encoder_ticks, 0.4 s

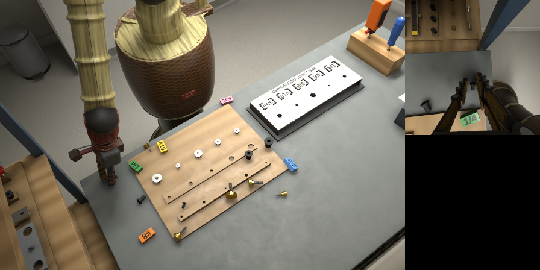R joints 36 18 40 93 -31 27 -104, 433 -376 25, -6 -25 -97, -99 -8 9, 22. Torso joints 256. Base. Camera 1026 -256 891, -55 19 -81, 45 89 -9
2461,2248,2503,3108,1692,2354,865,22,256,0,0,2048

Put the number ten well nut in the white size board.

2461,2251,2502,3107,1693,2354,864,12,256,0,0,2048
